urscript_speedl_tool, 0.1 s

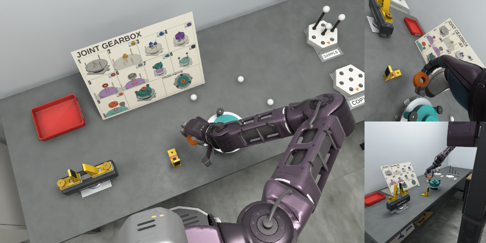R 31 1028 293, 0 100 0, -79 0 61, 37, tips 13 14 104, 20 63 105, 5 64 105, -9 36 47, -18 35 43. Base. Camera 1207, 0 95 32, 100 0 0

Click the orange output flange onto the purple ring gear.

speedl(in_tool([-0.199, -0.097, 0.004, 0.00, 0.00, 0.00]), a=5)
rq_move(187)
set_thumb([0.004, 0.019, -0.010])
set_index([-0.003, -0.009, -0.002])
set_middle([-0.010, -0.021, -0.004])
set_ring([0.000, 0.000, 0.000])
set_little([0.000, 0.000, 0.000])
set_base([0.000, 0.000, 0.00])
